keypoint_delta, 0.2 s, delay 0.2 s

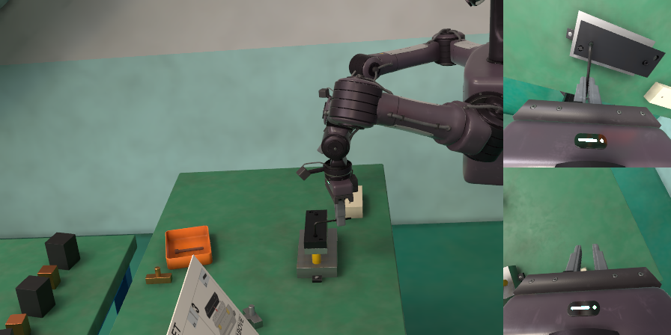R 129 898 2125, -51 83 23, 40 0 92, 21. L 134 920 1706, 0 100 0, -12 0 99, 4. Base. Camera 1053, -4 41 91, 100 9 0

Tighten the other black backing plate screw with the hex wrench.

R500500500 L500496500500499495499499504
